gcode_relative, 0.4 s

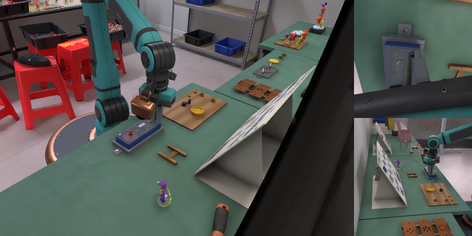R 391 -237 52, 0 0 -100, 100 1 0, 7. Camera 668 -917 570, -24 79 -57, 94 33 6

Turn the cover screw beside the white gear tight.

G91 G1 X-0.3 Y0.2 Z-0.2 A0.3 B-0.3 C-40.1 S0.3
